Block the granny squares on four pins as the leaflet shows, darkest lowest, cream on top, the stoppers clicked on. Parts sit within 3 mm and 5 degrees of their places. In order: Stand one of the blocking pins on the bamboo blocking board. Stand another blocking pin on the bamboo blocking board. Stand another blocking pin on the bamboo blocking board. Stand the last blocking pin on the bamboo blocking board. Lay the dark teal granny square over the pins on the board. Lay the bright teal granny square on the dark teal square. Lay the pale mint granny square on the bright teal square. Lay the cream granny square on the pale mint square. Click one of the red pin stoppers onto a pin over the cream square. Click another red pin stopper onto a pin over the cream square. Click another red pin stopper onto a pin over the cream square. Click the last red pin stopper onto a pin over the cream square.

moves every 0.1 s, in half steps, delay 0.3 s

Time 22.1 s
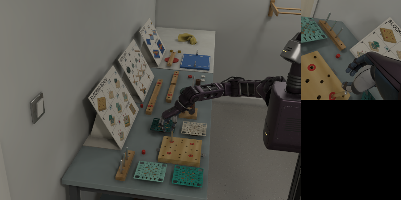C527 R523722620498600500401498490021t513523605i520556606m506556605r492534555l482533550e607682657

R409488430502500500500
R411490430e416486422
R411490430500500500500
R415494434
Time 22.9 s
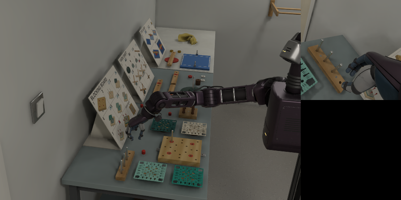C527 R486718592500600500401500490020t513523605i520556606m506556605r492534555l482533550e571682626

R496504496500500500500
hold
hold
hold
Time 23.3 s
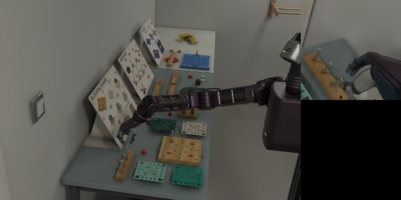C527 R479720587500600500401500490020t513523605i520556606m506556605r492534555l482533550e565680615

R500510498
R500522496
R500530494
R502534494
R502530496
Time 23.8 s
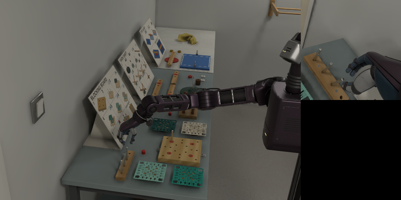C527 R479720587500600500401500490020t513523605i520556606m506556605r492534555l482533550e565680615

R502524498
R502514498
hold
hold
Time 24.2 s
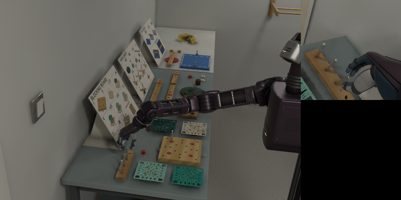C527 R479727587500600500401500490020t513523605i520556606m506556605r492534555l482533550e565683613

hold
Rt500506500i500494500m500496501
hold
Rt500506500i500494500m500495500
Rt500506500i500494500m500494500
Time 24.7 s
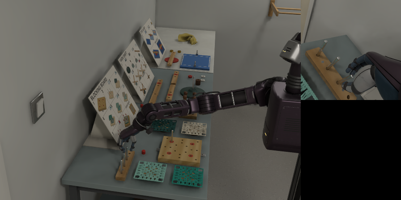C527 R479729587500600500401500490020t513523605i520556606m506556605r492534555l482533550e566684613

Rt500505500i500494500m500494500
Rt500505500i500493500m500494500
Rt500506499m500494499
Rt500505498m499498498l500500499
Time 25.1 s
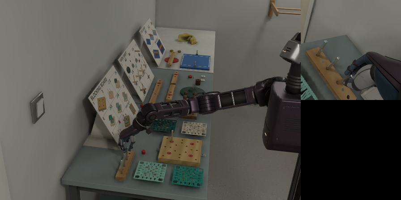C527 R479729587500600500401500490007t513529605i520549606m506550606r492534555l482533550e566684613

R500492498t500506498i499498499m499498498r500500498l500500498
R500478498i499499499
R502460498r500500497l500500498
R504448498t500504498l500500498
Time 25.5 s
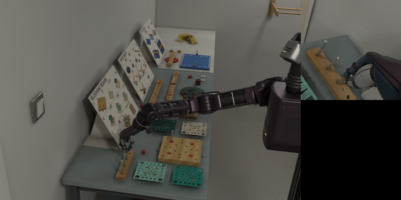C527 R479729587500600500401500490000t513533605i521543606m505547606r492534555l482533550e566683613

R520444501
R546444508
R573456518t500503499r500501499l500501499e538502578
R593474522e552502591
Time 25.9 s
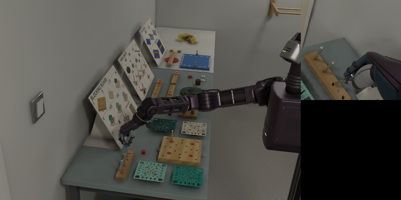C527 R479722587500600500401500490000t513534604i520544605m505547606r492534552l482533548e565681614

R603492525500500500500e558490595
R605502523e560482589
R609504523500500498500e562470585
R609504523e565476573
